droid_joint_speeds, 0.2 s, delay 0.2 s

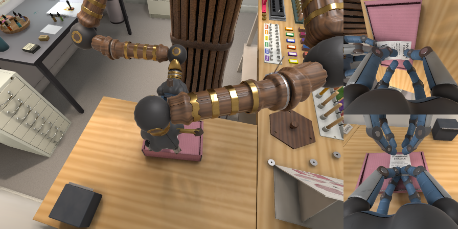R joints 51 47 -135 126 -29 -88 -135, 536 -24 100, 86 9 -50, -28 -74 -61, 3, tips 0 -12 180, 12 0 179, 0 11 180, -12 0 179. L joints 23 68 -92 88 81 -91 -61, 616 -11 130, -24 -3 -97, 58 79 -17, 29, tips 0 25 179, 25 0 179, 0 -24 179, -25 0 179. Torso joints 432. Base. Camera 863 107 728, -50 -18 -85, -26 96 -5

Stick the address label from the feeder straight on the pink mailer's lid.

[0.00, 0.00, 0.00, 0.00, 0.00, 0.00, 0.00, 1.00, 0.000, 0.000, 0.000, 0.000, 0.000, 0.000, 0.000, 0.000, 0.000, 0.000, 0.000, 0.000, -0.01, -0.09, -0.05, -0.06, -0.08, 0.07, -0.03, 0.85, 0.000, 0.000, 0.000, 0.000, 0.000, 0.000, 0.000, 0.000, 0.000, 0.000, 0.000, 0.000, 0.000, 0.000, 0.000, 0.00]
